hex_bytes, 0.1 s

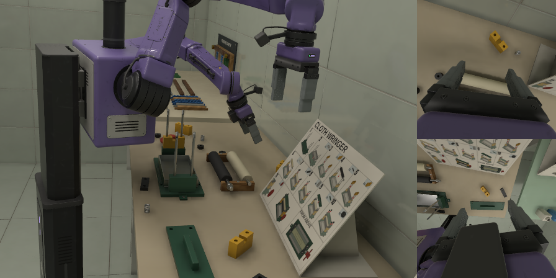R 203 217 955, 0 100 0, 44 0 -90, 94. L 191 464 1458, 47 87 14, 28 1 -96, 92. Base. Camera 605, 3 32 95, 100 -8 0

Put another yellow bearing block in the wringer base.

8008008008008008000008988088F372D7F493E067800800800
